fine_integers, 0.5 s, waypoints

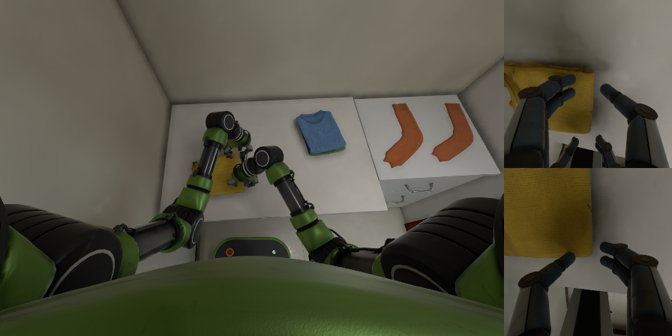R 386 38 836, 2 10 -99, 20 -97 -10, 35, tips 0 -27 146, 12 25 147, -12 25 147. L 522 63 837, -1 13 -99, 10 -99 -14, 35, tips 0 27 146, 12 -25 147, -12 -25 147. Base. Camera 93 0 1657, 40 0 -91, 0 -100 0
38612,3770,83583,-30270,-3060,-436,3528,0,-2712,14571,1151,2543,14700,-1152,2511,14725,52216,6296,83660,-30020,-1554,8,3511,0,2680,14568,1151,-2540,14711,-1152,-2544,14700,0,0,0

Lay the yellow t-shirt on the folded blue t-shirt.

38447,3804,80342,-30097,-2713,-406,3546,0,-2680,14566,1152,2557,14695,-1152,2524,14720,52034,6482,80458,-29330,-1376,86,3522,0,2689,14565,1151,-2516,14705,-1152,-2520,14694,0,0,0
